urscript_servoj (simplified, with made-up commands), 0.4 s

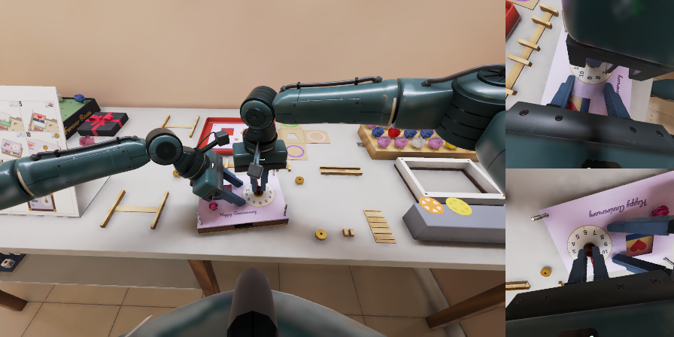R joints 96 15 -103 88 96 -78 66, 463 -14 60, 0 0 -100, -11 99 0, 11. L joints 71 42 -84 104 93 -49 -29, 456 35 44, 8 -65 -76, -99 -12 -1, 50. Torso joints 326. Base. Head 0 44. Camera 110 0 458, 72 0 -69, 0 -100 0
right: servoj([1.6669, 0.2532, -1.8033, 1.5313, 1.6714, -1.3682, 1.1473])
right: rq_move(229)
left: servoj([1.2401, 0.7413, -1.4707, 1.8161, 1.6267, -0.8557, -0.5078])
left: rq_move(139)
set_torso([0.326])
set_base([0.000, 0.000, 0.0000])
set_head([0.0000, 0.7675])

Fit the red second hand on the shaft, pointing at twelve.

right: servoj([1.6507, 0.2476, -1.8096, 1.5172, 1.6618, -1.3596, 1.1409])
right: rq_move(255)
left: servoj([1.2306, 0.7305, -1.4885, 1.8022, 1.6042, -0.8552, -0.5047])
set_torso([0.325])
set_base([0.000, 0.000, 0.0001])
